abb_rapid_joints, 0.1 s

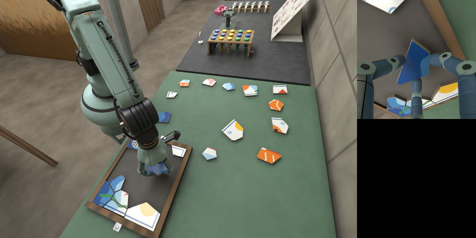R joints 21 25 106 -2 37 33, 435 -192 55, 2 -9 -100, 62 -78 9, 41, tips 0 -28 146, 25 15 146, -24 14 146. Torso joints 231. Base. Camera 696 -305 596, -46 46 -76, 80 58 -14
MoveAbsJ [20.5,24.9,105.5,-1.9,37.5,33.2], vmax, fine, tool0;
g_MoveTo 41.0;
Set_thumb [0.0,-27.7,146.4];
Set_index [25.5,14.9,146.3];
Set_middle [-24.3,14.5,145.7];
Set_torso [231.1];
Set_base [0.0,0.0,0.0];

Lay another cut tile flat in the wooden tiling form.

MoveAbsJ [26.5,21.1,114.1,-3.3,32.4,6.1], vmax, fine, tool0;
g_MoveTo 26.0;
Set_thumb [0.0,-19.6,143.7];
Set_index [16.1,8.2,143.1];
Set_middle [-15.4,8.8,142.3];
Set_base [0.1,0.0,0.0];
